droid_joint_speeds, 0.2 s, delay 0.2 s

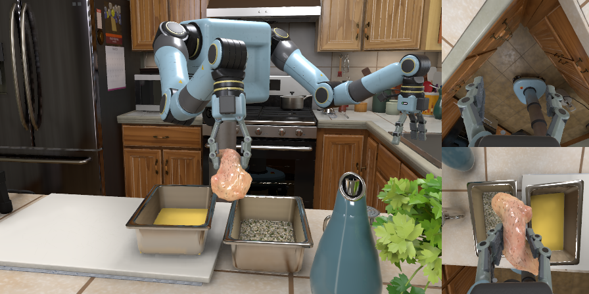R joints 48 21 72 10 -108 33, 613 -438 173, 21 -13 -97, -67 -74 -5, 42. L joints 53 0 62 0 -115 0, 614 241 141, 0 0 -100, 0 -100 0, 104. Torso joints 568. Camera 1259 -935 386, -79 58 -21, 59 81 0

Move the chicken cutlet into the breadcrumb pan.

[0.15, -0.22, -0.48, -0.21, 0.37, 0.07, 0.62, 0.00, 0.00, 0.00, 0.00, 0.00, 0.00, 0.00, 0.000]
